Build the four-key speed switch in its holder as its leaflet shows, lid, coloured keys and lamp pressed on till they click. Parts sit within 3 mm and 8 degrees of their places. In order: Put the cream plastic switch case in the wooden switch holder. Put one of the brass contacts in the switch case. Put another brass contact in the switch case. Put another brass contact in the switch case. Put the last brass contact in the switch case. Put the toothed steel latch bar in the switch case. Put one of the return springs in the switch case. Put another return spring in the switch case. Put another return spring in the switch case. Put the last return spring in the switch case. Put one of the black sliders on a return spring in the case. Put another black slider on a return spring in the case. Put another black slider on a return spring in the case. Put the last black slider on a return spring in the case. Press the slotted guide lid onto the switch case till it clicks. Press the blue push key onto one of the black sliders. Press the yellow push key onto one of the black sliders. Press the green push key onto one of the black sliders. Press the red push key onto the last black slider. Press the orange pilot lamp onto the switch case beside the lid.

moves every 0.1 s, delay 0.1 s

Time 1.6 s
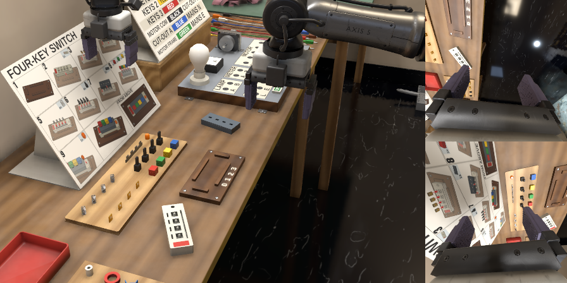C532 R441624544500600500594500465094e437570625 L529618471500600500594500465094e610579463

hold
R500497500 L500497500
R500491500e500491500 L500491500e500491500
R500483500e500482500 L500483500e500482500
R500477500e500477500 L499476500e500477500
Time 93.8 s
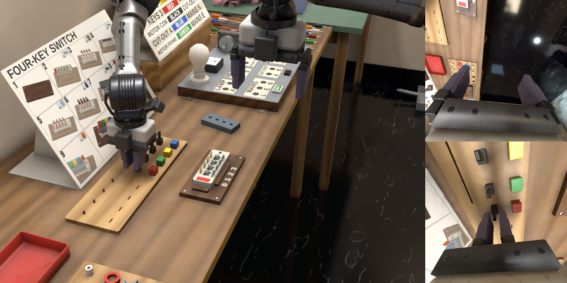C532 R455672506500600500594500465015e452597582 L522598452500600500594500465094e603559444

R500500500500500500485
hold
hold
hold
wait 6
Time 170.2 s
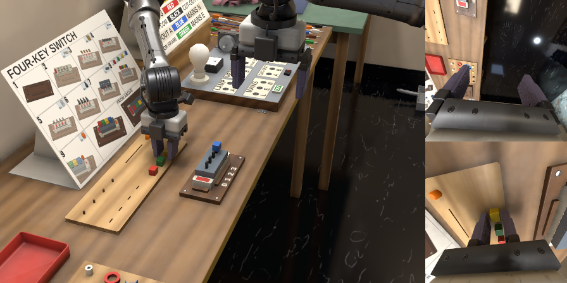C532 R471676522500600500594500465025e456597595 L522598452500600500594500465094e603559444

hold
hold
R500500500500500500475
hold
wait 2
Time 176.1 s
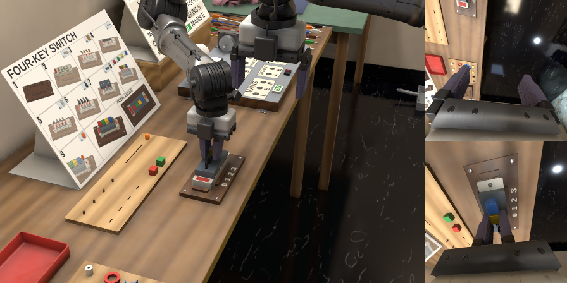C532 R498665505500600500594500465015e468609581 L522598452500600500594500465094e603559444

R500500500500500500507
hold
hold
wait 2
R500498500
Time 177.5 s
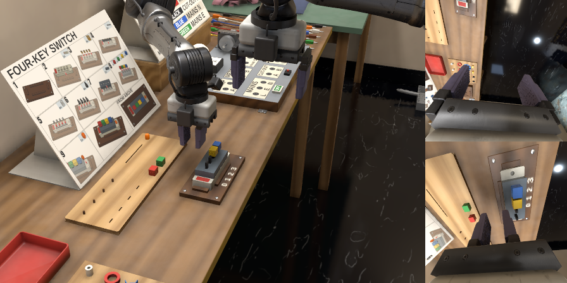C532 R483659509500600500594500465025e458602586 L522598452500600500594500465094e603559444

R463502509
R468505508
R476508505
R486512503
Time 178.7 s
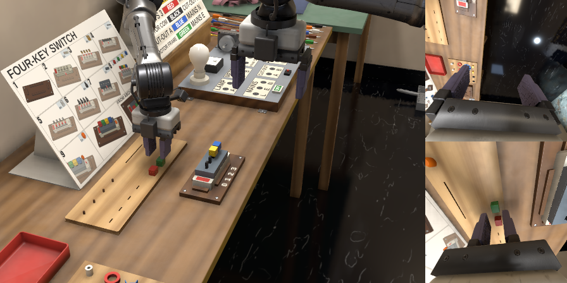C532 R468669512500600500594500465025e454598589 L522598452500600500594500465094e603559444

hold
R500502500
R500505500
R500508500
R500510500
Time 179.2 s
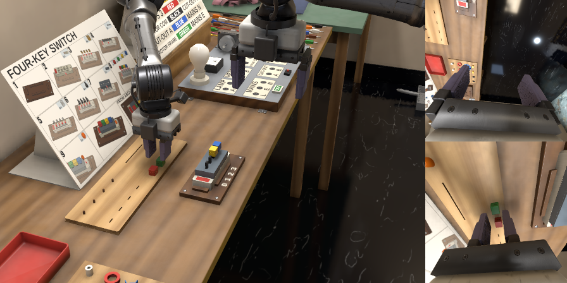C532 R468670512500600500594500465025e455598589 L522598452500600500594500465094e603559444

R500511500
R500510500
R500509500
R500508500
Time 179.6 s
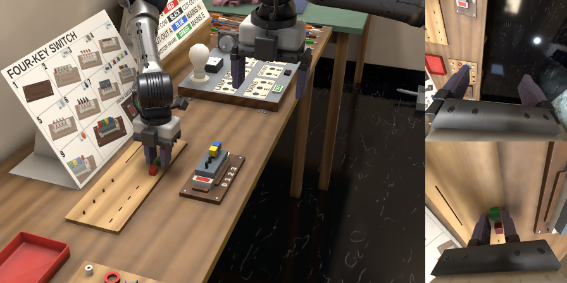C532 R468675512500600500594500465025e456600588 L522598452500600500594500465094e603559444

R500505500
R500503500
hold
R500501500
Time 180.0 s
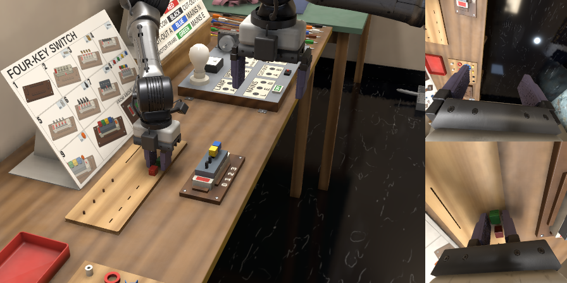C532 R468677512500600500594500465025e457601588 L522598452500600500594500465094e603559444

R500500500500500500475
hold
hold
hold
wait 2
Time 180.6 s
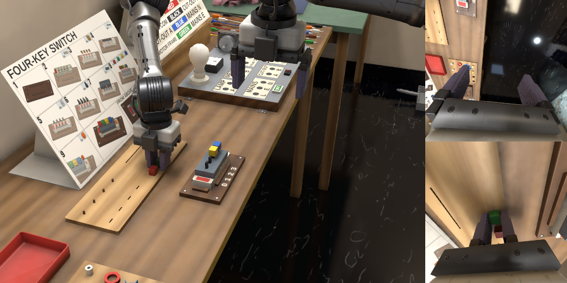C532 R468677512500600500594500465017e457601588 L522598452500600500594500465094e603559444

hold
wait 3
R500497500
R500493500
R500487500
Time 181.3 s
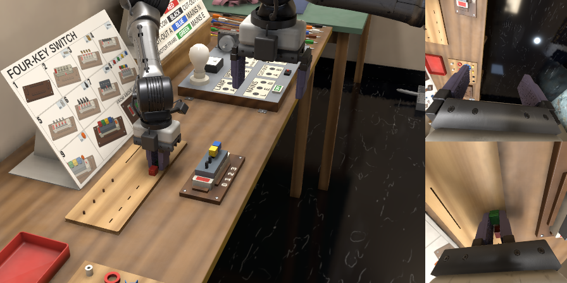C532 R468676512500600500594500465016e457600588 L522598452500600500594500465094e603559444

R499482500
R499477500
R500476500
R503477499
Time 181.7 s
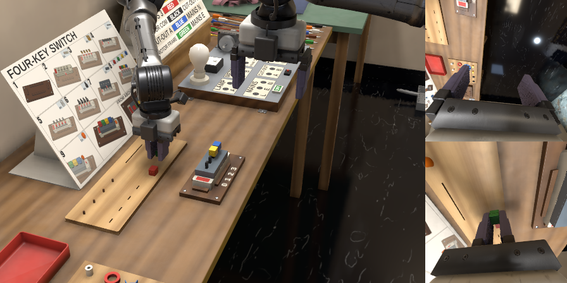C532 R468668512500600500594500465015e454597590 L522598452500600500594500465094e603559444

R507479497
R514483494
R521487491
R530493487e510512485
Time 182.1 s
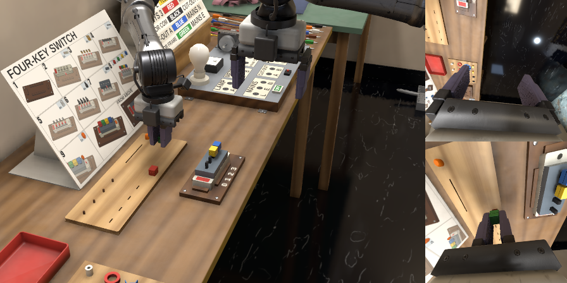C532 R472659511500600500594500465015e454598588 L522598452500600500594500465094e603559444

R536497484
R538500484
R536502485
R531505488
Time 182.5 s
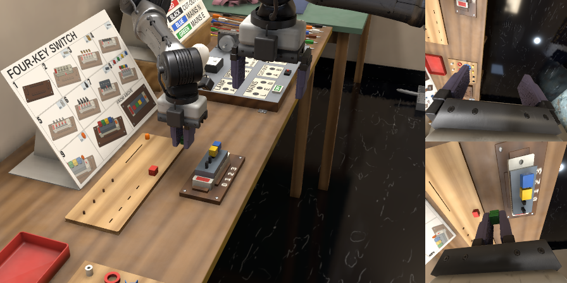C532 R485658505500600500594500465015e459603582 L522598452500600500594500465094e603559444

R523506490
R515507493
R509508497
R505506499
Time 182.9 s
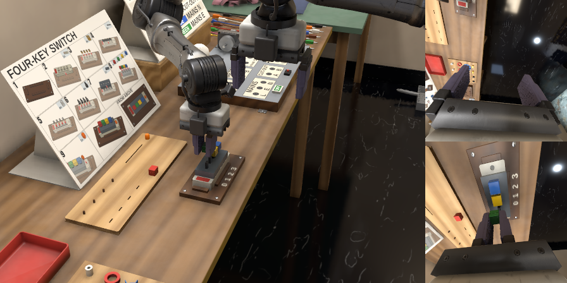C532 R496661500500600500594500465015e467608576 L522598452500600500594500465094e603559444

R502504499
hold
hold
hold
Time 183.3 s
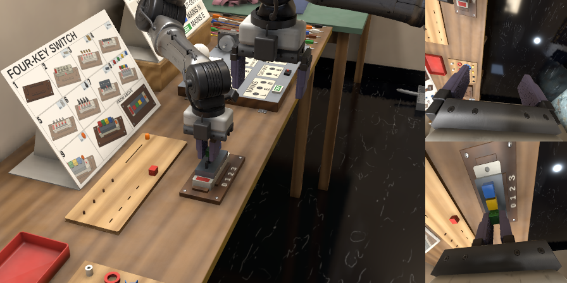C532 R497662500500600500594500465015e467609576 L522598452500600500594500465094e603559444

hold
R500501500
R500502500
R500503500
R500504500
R500504500
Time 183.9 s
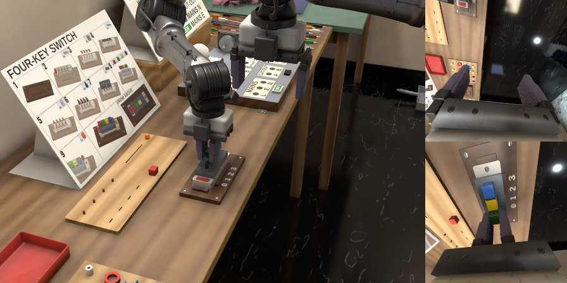C532 R497663500500600500594500465015e467609576 L522598452500600500594500465094e603559444

R500504500
R500504500
R500504500
R500503500
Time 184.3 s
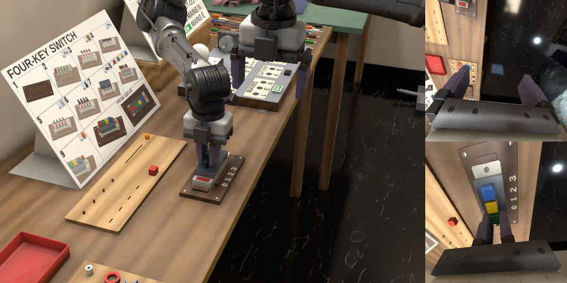C532 R497665500500600500594500465015e468609576 L522598452500600500594500465094e603559444

hold
hold
R500503500
R500505500
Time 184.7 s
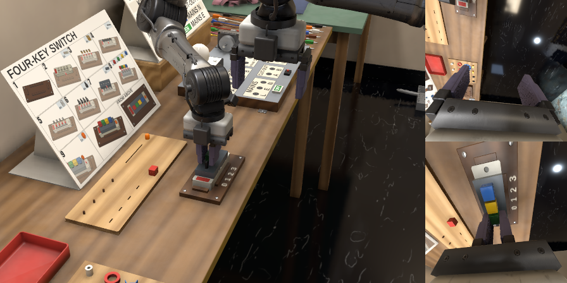C532 R497665500500600500594500465015e468609576 L522598452500600500594500465094e603559444

R500506501
R500507501
hold
hold
